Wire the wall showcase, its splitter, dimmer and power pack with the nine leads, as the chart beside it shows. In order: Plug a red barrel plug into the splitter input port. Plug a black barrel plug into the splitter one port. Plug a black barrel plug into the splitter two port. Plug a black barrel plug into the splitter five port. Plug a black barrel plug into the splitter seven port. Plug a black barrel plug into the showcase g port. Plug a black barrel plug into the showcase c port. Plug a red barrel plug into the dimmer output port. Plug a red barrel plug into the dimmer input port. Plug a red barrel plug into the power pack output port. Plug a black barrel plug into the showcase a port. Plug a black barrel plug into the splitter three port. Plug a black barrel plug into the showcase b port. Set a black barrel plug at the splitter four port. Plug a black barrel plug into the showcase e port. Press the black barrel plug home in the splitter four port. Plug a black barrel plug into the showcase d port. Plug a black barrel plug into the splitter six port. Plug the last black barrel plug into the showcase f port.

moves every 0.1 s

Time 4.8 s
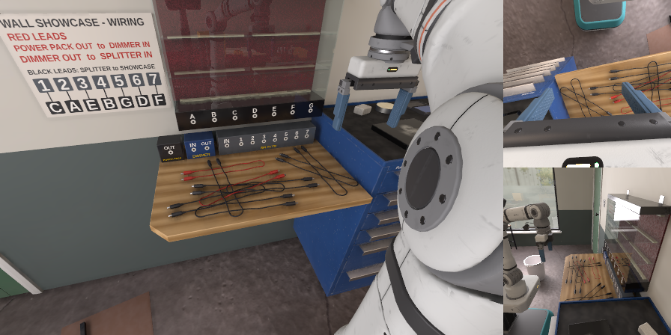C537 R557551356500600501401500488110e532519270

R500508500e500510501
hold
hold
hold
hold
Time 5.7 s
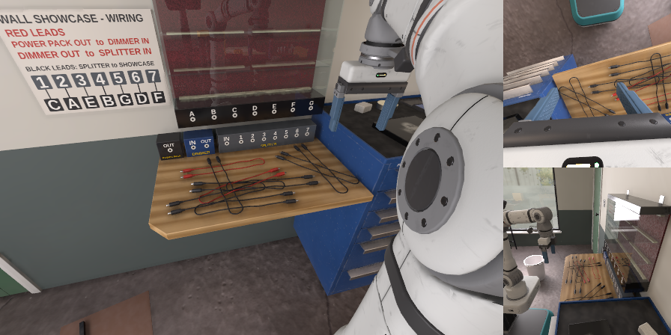C537 R553554360500600505400500497089e532519270

R479531528509518500460
R474536534511522499460
R471540538512525498460
R471541538512525497460
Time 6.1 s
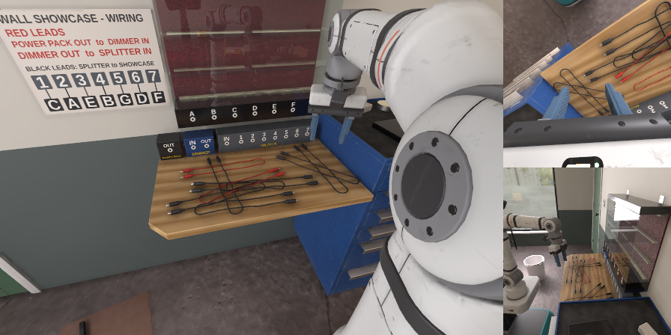C537 R543569374506598518404500529053e531519270

R472541538512525496463
R472540539512525495500
R472540539511525494500
R472540539511524493500
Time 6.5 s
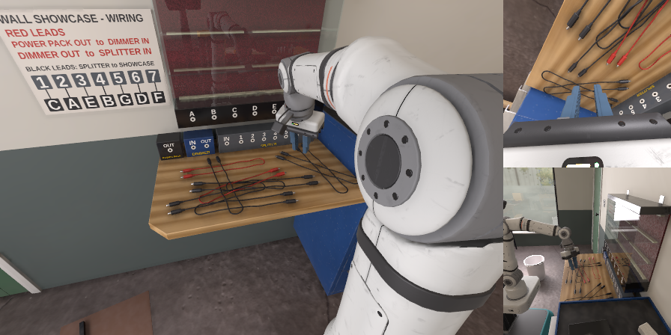C537 R532585390521594528420501560020e530520279

R472540538510524492500
R473539536510524492500
R476536533508524491500
R480532527507522491500
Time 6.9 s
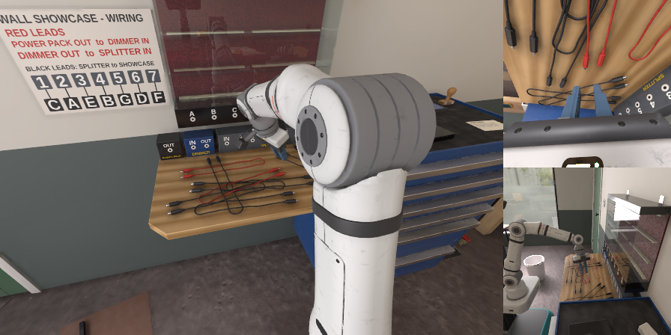C537 R522601404542587527444501583020e522524298

R486525520506518493500
R491518513505513495500
R496509506502508497500
R498504502501503498500
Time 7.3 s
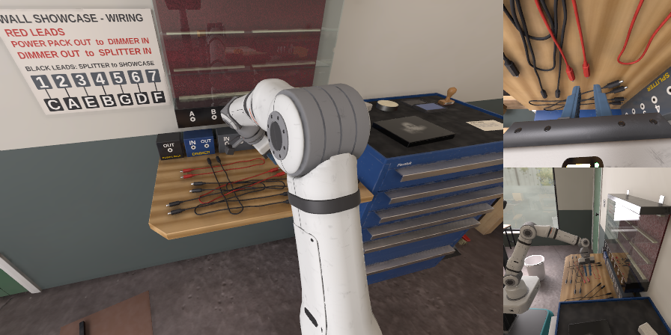C537 R518607408552582523459500591020e516530310

hold
R500500500500500500500
hold
hold
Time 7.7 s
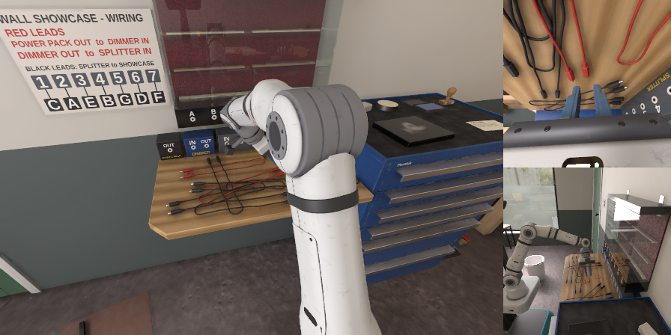C537 R518608408552582524459500591020e516530311

hold
R500504499500499500500
R500510500
R500517500500498500500
R501522500500497500500
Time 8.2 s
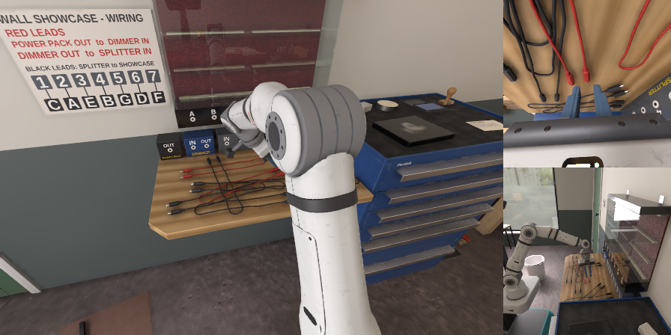C537 R518611408552582524458500591020e515531311

R501521500
R500516500
R499509500
R500504500
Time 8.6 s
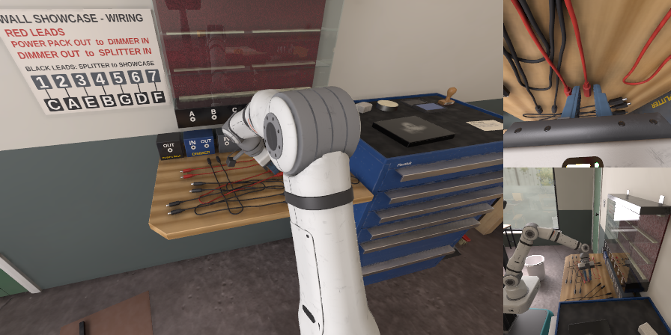C537 R518618409551582525456500590020e515532313

R500502500
hold
hold
R500502500500500501480
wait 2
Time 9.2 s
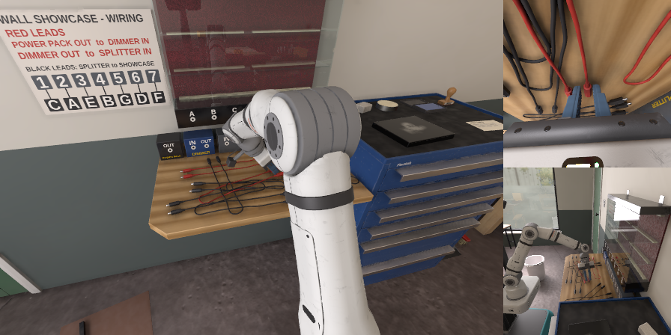C536 R518618408551582525456499590013e515532313

R500502500500500500500
hold
hold
hold
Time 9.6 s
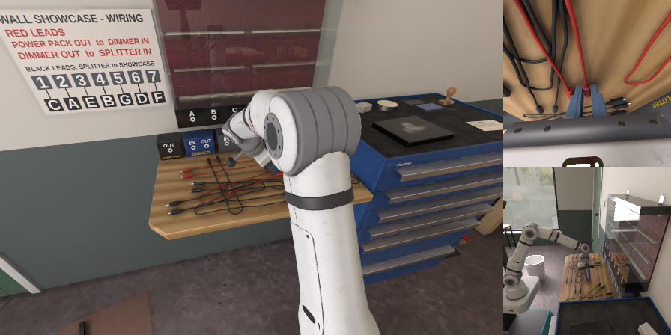C536 R518618408551582525456500590012e515532313

hold
R499495501
R499487501500499500500
R496474500500496500500
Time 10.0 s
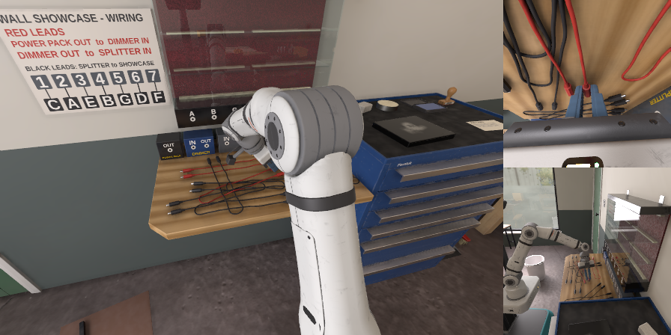C537 R518615408551582526455500589012e515531312

R490466498500492500500
R480471498500484500500
R470482499500476500500
R458491498500467499500
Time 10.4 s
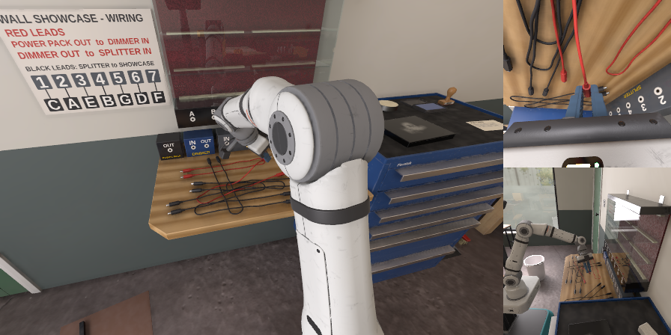C537 R509605408543582538434500575012e516527304

R449493496501461500500
R447496498501458500500
R450498503501458501500
R457500517500458501500
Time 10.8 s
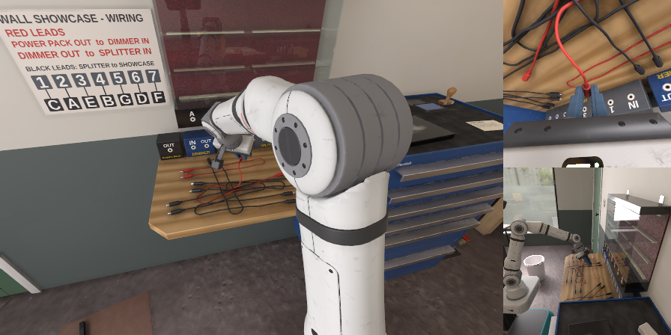C537 R488603408515581557404500526012e516524296

R464500528500459501500
R473503538501464501500
R480507541502471501500
R487512537501482501500
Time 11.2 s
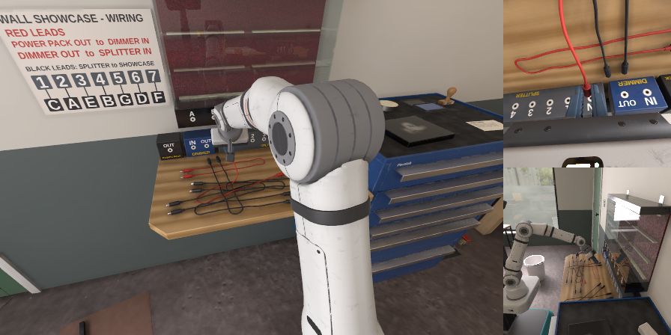C537 R478604421490581558401500484012e516527304

R492515530500491500500
R496512518
R498506508
R500501502
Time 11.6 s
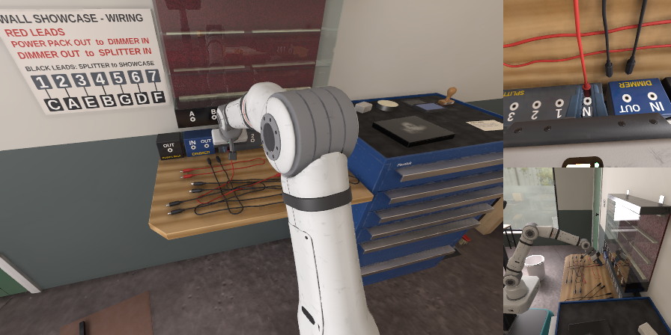C537 R476609429486580558403500476012e514531312

hold
hold
R500500500
hold
R500500502
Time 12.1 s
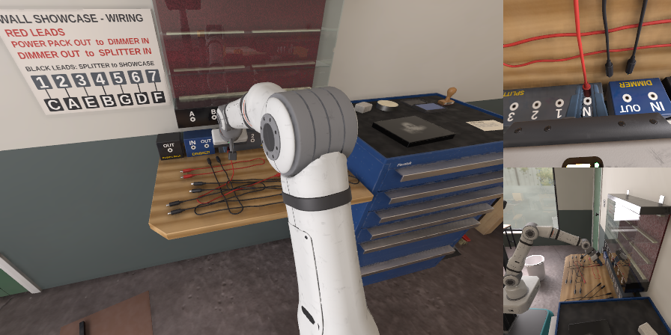C537 R476609429486580558403500476012e514532312

R499499506
R499499510
R498499511
R498499511
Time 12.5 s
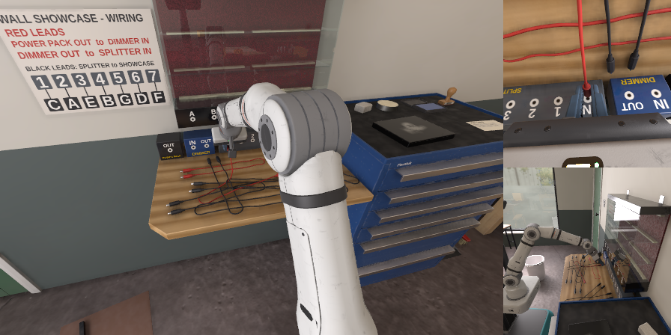C537 R475609433486581557403500476012e513533315

R498499510
R498500510501500501500
R497499510501500501500
R497499510
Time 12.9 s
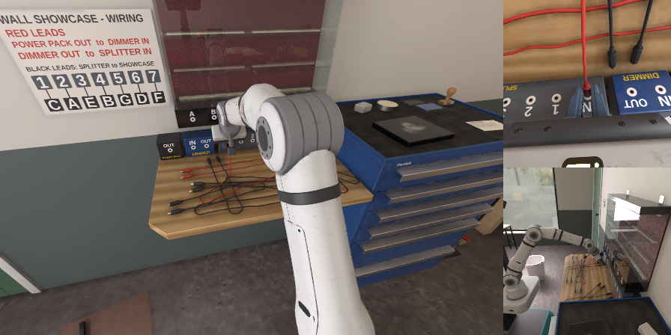C536 R475609436486581557403499476012e512535318

R497499509
R498499508
hold
hold
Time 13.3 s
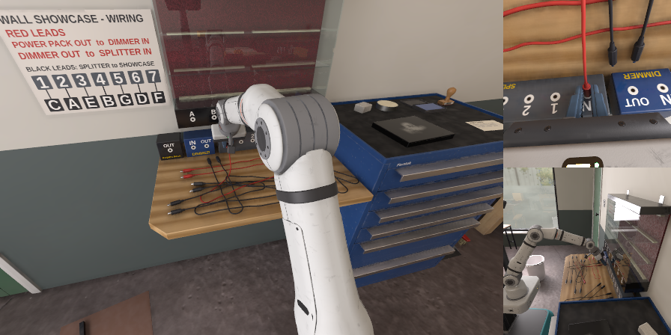C536 R475609437486581557403499476012e512536319

hold
hold
hold
hold
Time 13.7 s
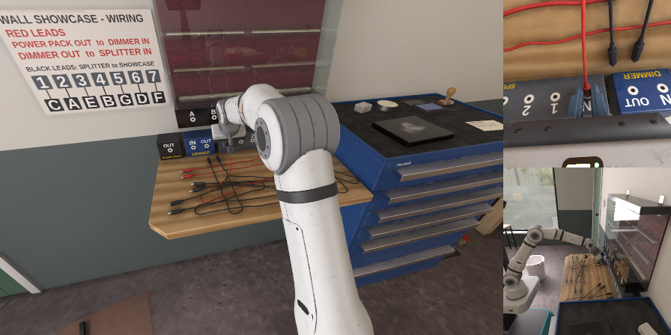C536 R475609437486581557403499476012e512536319

hold
R499500502
R500500499
R500500498
hold
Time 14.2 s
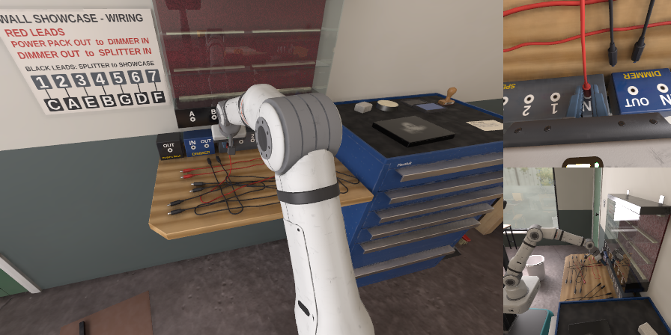C537 R475609437485580558403499476012e512535318

hold
hold
hold
hold
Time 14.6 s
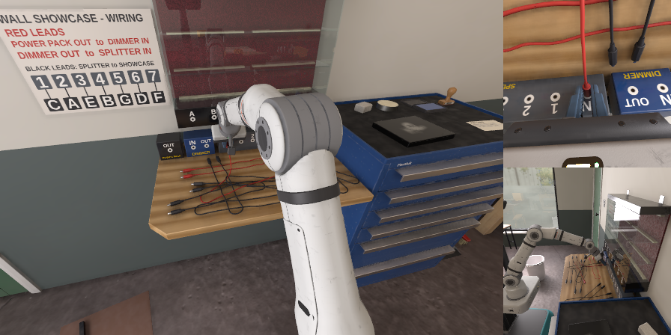C537 R475609437485580558403499476012e512535318

hold
hold
R500499498500500500511
hold
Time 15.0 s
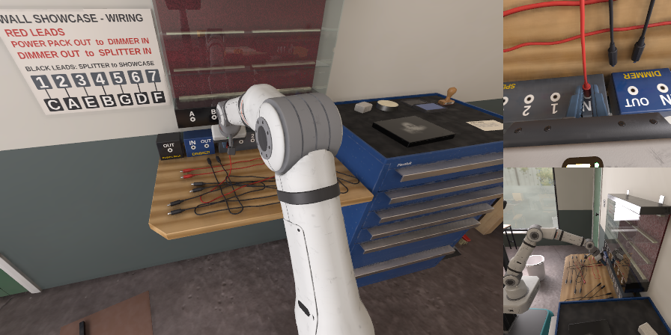C537 R475609437485580558403499476012e512535318

hold
hold
hold
R500500500
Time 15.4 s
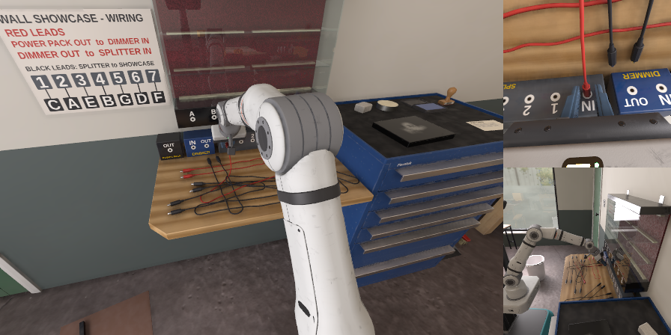C537 R475608436485580558403499476023e512535318

hold
hold
hold
hold
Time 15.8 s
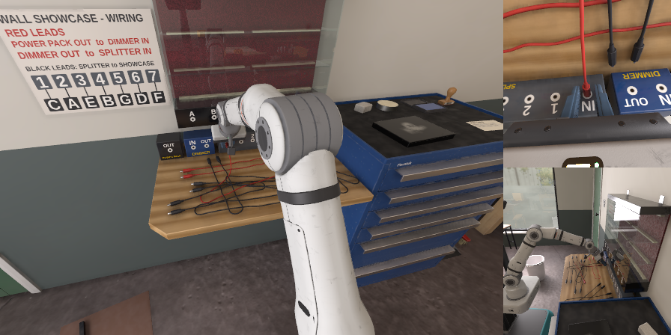C537 R475609436485580558403499476023e512535318

hold
hold
hold
hold
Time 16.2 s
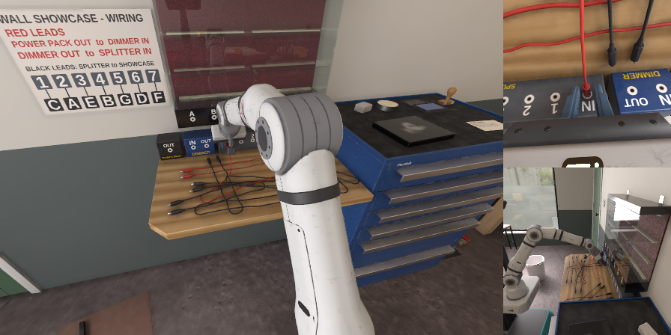C537 R475609436485580558403499476023e512535318

hold
hold
hold
hold
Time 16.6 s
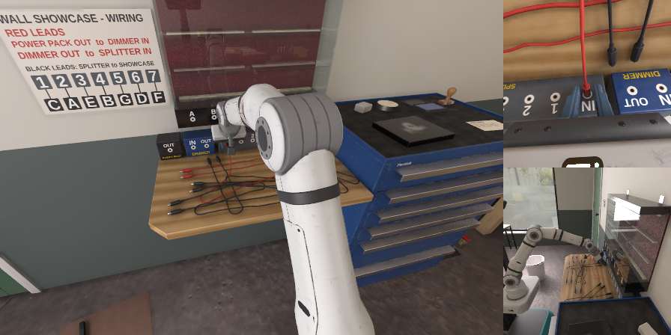C537 R475609436485580558403499476023e512535318

R501495496
R502490492
R502483484500499500500
R499482479499497500500
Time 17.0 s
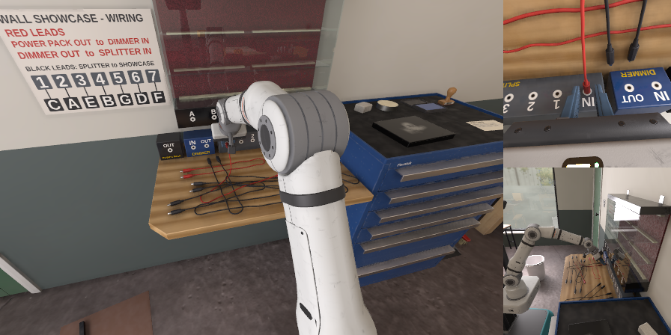C537 R475606434485580558403499476023e513533314

R491491479499494499500
R483503484499492499500
R479513490498491499500
R481515494498492499500
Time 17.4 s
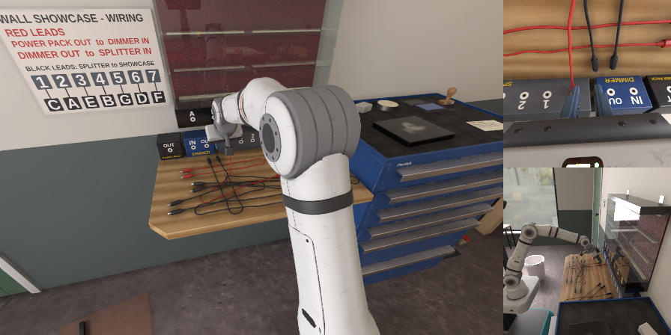C537 R470605427480581555406500466023e513531311

R488511497499494500500
R494505499
hold
R499500500
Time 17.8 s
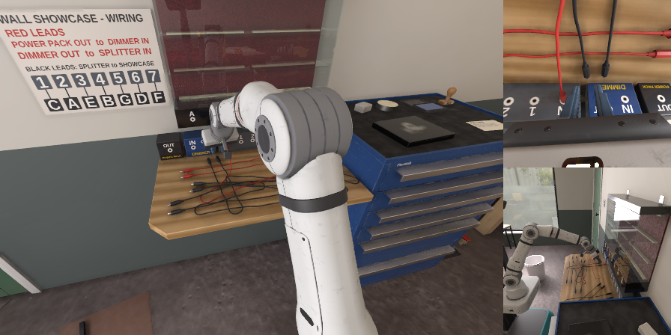C537 R466608426478582553408500462023e512532312

hold
hold
hold
R500504500500499500500
R500509500500498500500
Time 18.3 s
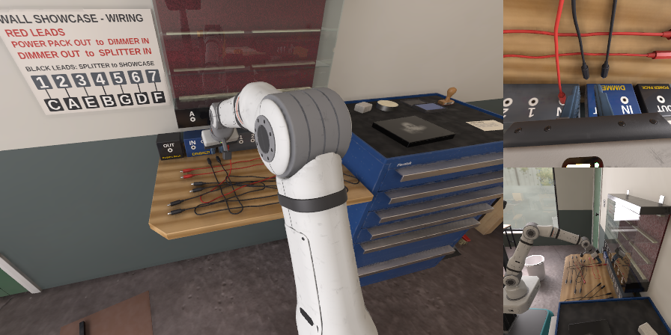C537 R466609426477581553408500461023e512532312

R501517500500498500500
R501521500500498500500
R500519500
R500514500500499500500
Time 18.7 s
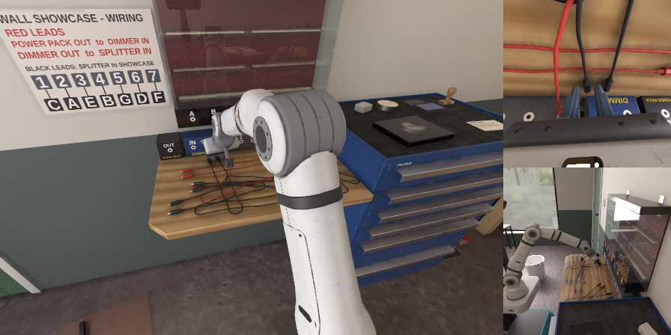C537 R466616426476582553409500459023e512533314

R500508500
R501505500
hold
R500502500
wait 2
R500502500500500500477
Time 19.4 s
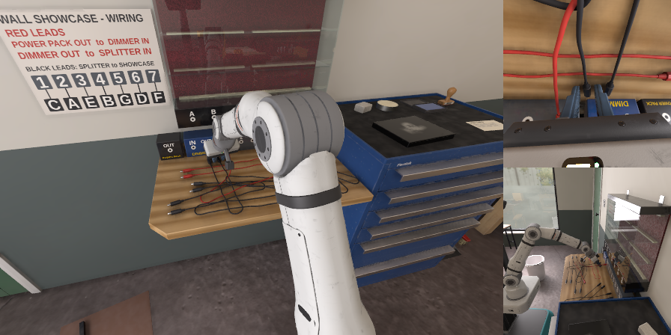C537 R466617426476581553409500458023e511534315

hold
hold
hold
hold
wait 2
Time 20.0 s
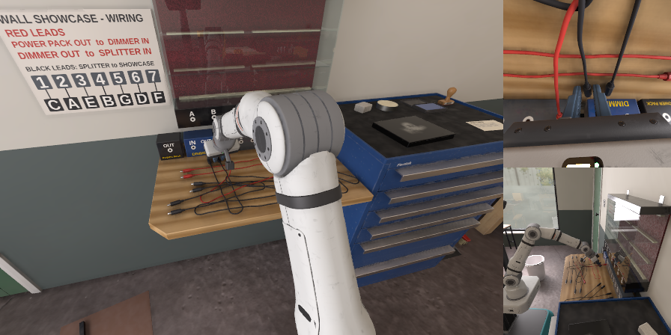C537 R466617426476581553409500458014e511533315

R499502500499500500500
hold
hold
hold
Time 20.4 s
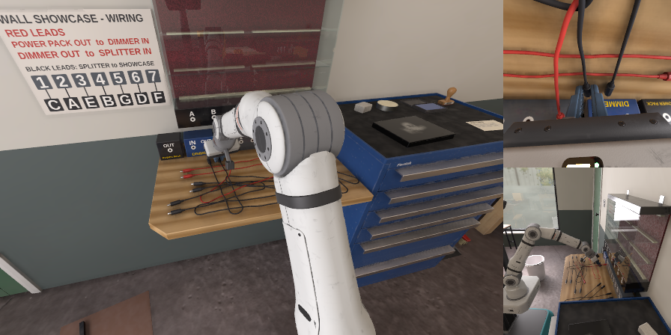C537 R466617426476581553409500458012e511534315

hold
hold
hold
hold
hold
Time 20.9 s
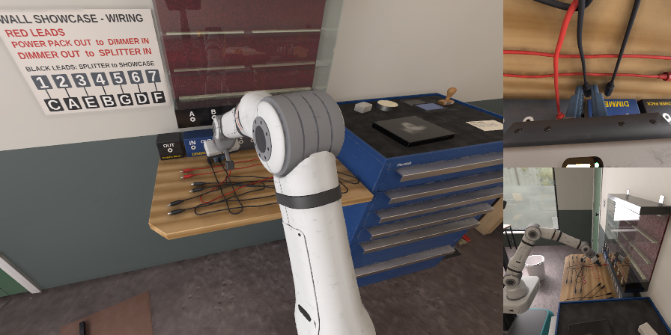C537 R466617426476581553409500458012e511534315

R499495500
R499486500
R500470500
R503458499501502500500
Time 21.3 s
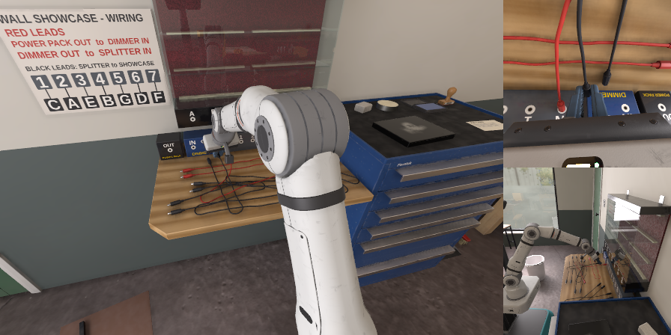C537 R466610426476582553409500458012e512533313

R510455500501504500500
R519462500501506500500
R537475501501507501500
R551488501502508501500
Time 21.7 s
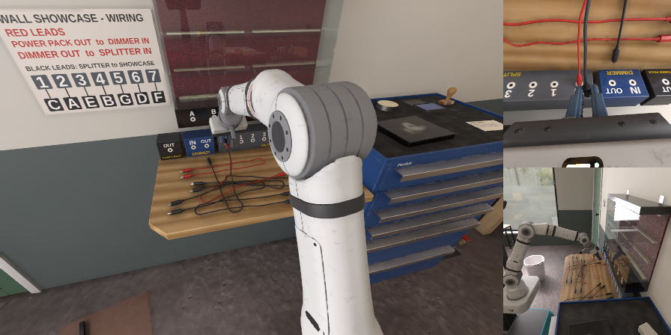C537 R474597426479581555406500465012e516529307

R552503501502508500500
R541514501502508500500
R523521505501506500500
R509522509501504500500
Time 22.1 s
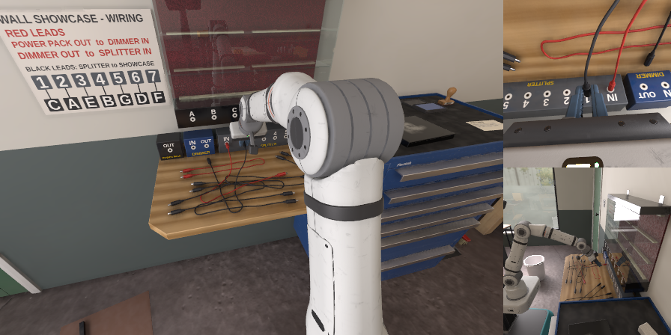C537 R491602427485579559403500475012e521527305

R499522516
R496520518
R497512514
R498505507
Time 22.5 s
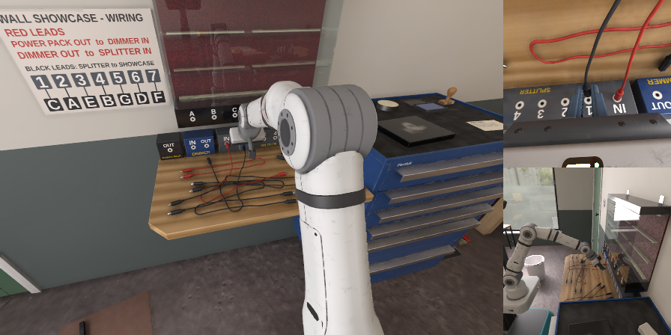C537 R490609433486579559403500476012e519531312

hold
R500500500
hold
hold
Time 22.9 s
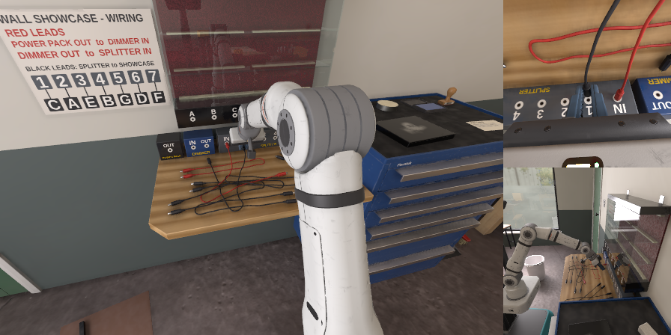C537 R490609433486579560403500476012e519531313

hold
R499499504
R498499508
R497500510
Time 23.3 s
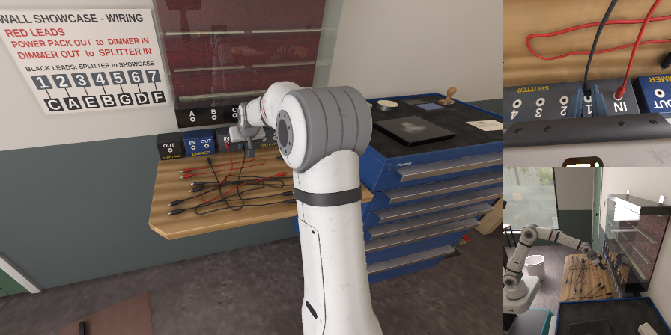C537 R490609435486579560403500476012e519532314

R497500510
R498499510
R498499510
R498499510
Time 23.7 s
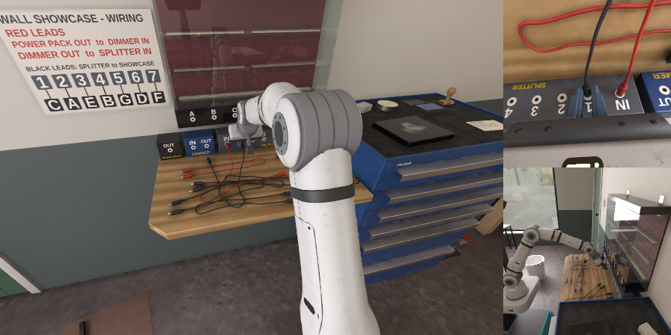C536 R489609439486579559403500476012e518534318

R497499510
R497499510
R497500509
hold
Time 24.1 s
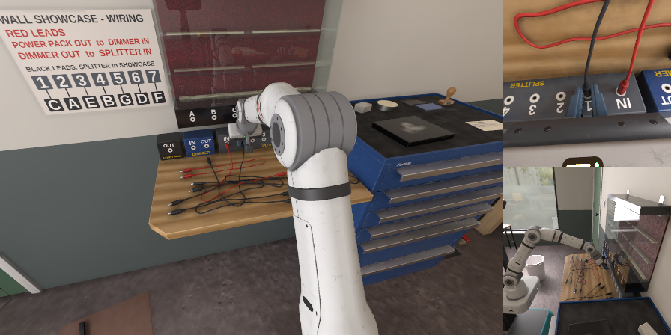C536 R488609441486580558403500476012e517535320

hold
hold
hold
hold
hold
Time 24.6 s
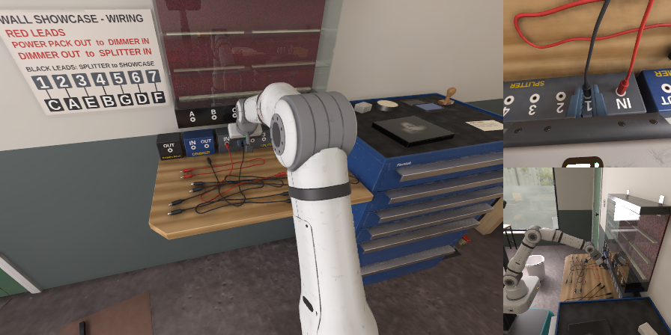C536 R488609441486580558403500476012e517535320

hold
hold
hold
hold
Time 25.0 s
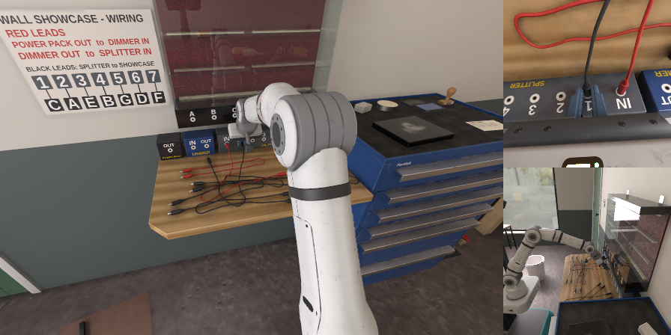C536 R488609441486580558403500476012e517535320

R499500502
R500500499
R500500498
hold
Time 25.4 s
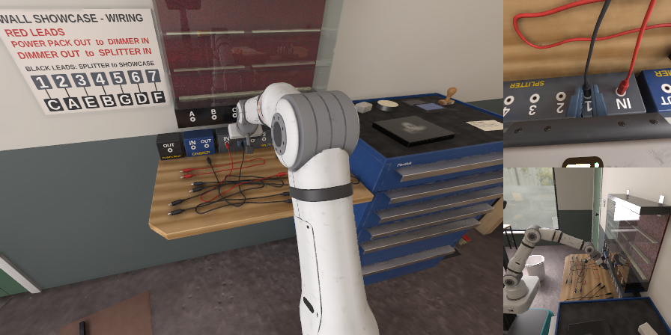C537 R489609440486579560403500476012e518534318

hold
hold
hold
R500499498500500500511
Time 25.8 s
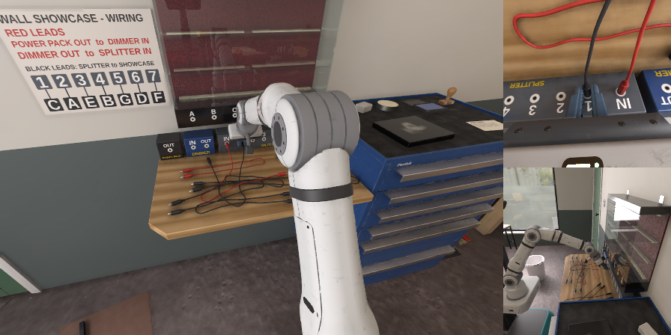C537 R489609440486579560403500476012e518534318

hold
hold
hold
hold
